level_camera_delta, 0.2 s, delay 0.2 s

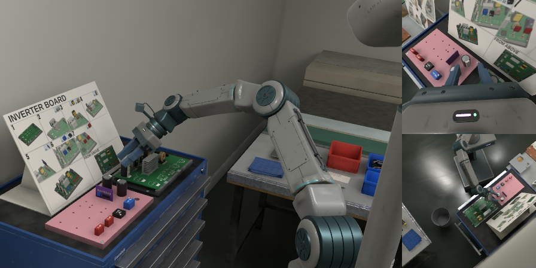R -175 629 1285, -66 69 -28, -39 0 92, 42. Camera 723, 4 38 93, 100 -9 0

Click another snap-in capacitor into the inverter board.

R502501476499465500500
